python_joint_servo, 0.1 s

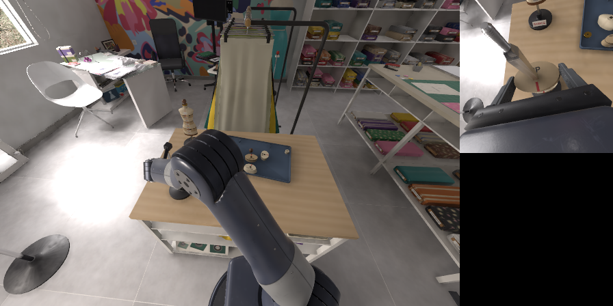R joints -58 48 76 123 -35 87, 483 476 954, 68 17 -71, 24 -97 0, 90. Torso joints 507. Base. Head 6 45. Camera 21 163 1534, 70 7 -71, 10 -100 0
arm.servo_j([-1.015, 0.844, 1.319, 2.139, -0.619, 1.514])
arm.gripper.move(0.090)
torso.move(0.507)
base.move(0.000, 0.000, 0.000)
head.move(0.098, 0.794)

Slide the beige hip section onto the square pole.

arm.servo_j([-1.014, 0.911, 1.330, 2.041, -0.582, 1.632])
arm.gripper.move(0.080)
